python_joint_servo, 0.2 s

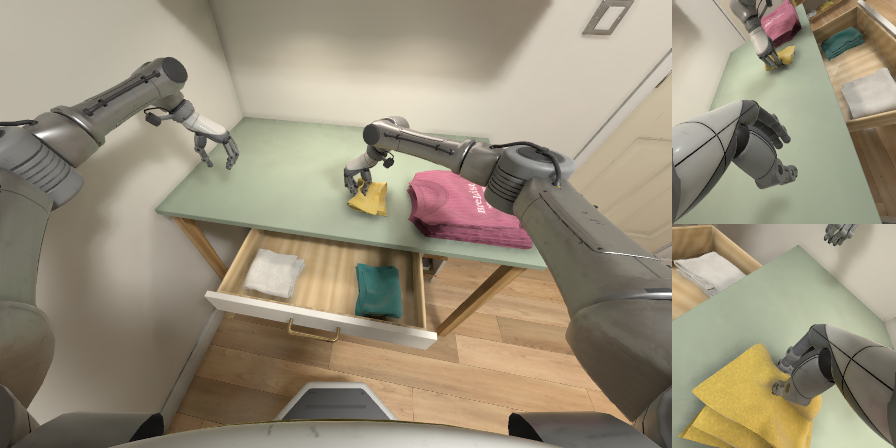R joints 74 33 -72 66 98 -60 -37, 749 -78 788, -3 -15 -99, 19 97 -16, 7, tips 16 34 135, 25 57 136, 8 59 136, -11 53 132. L joints 73 54 -59 59 107 -81 -60, 752 363 902, -4 17 -99, -20 96 17, 36, tips 14 -25 134, 24 -77 135, 6 -76 135, -12 -77 131. Torso joints 633. Base. Head 0 49. Camera 135 1 1329, 65 0 -76, 0 -100 0
right.servo_j([1.296, 0.570, -1.250, 1.160, 1.714, -1.049, -0.638])
right.gripper.move(0.007)
right.move_thumb(0.016, 0.034, 0.135)
right.move_index(0.025, 0.057, 0.136)
right.move_middle(0.008, 0.059, 0.136)
right.move_ring(-0.011, 0.053, 0.132)
left.servo_j([1.278, 0.945, -1.021, 1.038, 1.872, -1.418, -1.044])
left.gripper.move(0.036)
left.move_thumb(0.014, -0.025, 0.134)
left.move_index(0.024, -0.077, 0.135)
left.move_middle(0.006, -0.076, 0.135)
left.move_ring(-0.012, -0.077, 0.131)
torso.move(0.633)
base.move(0.000, 0.000, 0.000)
head.move(0.000, 0.851)

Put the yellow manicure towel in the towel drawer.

right.servo_j([1.309, 0.588, -1.241, 1.186, 1.717, -1.065, -0.620])
right.gripper.move(0.000)
right.move_thumb(0.021, 0.073, 0.117)
right.move_index(0.020, 0.034, 0.126)
right.move_middle(0.005, 0.045, 0.129)
right.move_ring(-0.011, 0.051, 0.132)
left.servo_j([1.278, 0.947, -1.021, 1.041, 1.872, -1.418, -1.043])
left.move_index(0.025, -0.076, 0.135)
left.move_ring(-0.012, -0.078, 0.131)
head.move(-0.003, 0.851)
